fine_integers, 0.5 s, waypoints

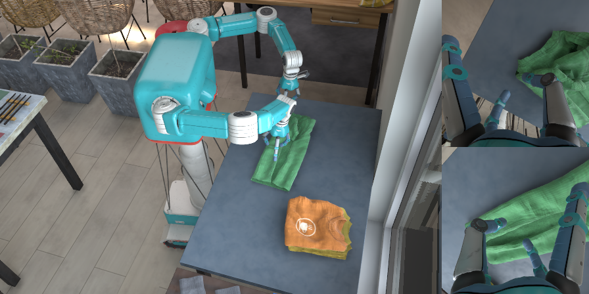R 416 -139 87, -19 -3 -98, 98 8 -19, 42, tips 0 -28 123, 96 0 109, 0 27 123, -93 0 111. L 450 129 97, -10 -1 -99, 97 -22 -10, 32, tips 0 24 123, 96 0 108, 0 -22 123, -93 0 111. Base. Camera 533 -1288 1369, -20 64 -74, 98 16 -12
41551,-13942,8651,-20411,-22102,2268,4205,0,-2805,12313,9589,0,10891,0,2740,12303,-9301,0,11139,44954,12947,9732,-24034,-19290,1286,3227,0,2353,12306,9613,0,10830,0,-2214,12293,-9328,0,11116,0,0,0

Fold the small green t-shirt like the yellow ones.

39736,-6957,9976,-20415,-23263,772,4555,0,-2953,12308,9607,0,10848,0,2960,12302,-9633,0,10818,52643,10953,11186,-28911,-11848,494,4611,0,2994,12297,9639,0,10807,0,-2979,12297,-9650,0,10803,120,0,0
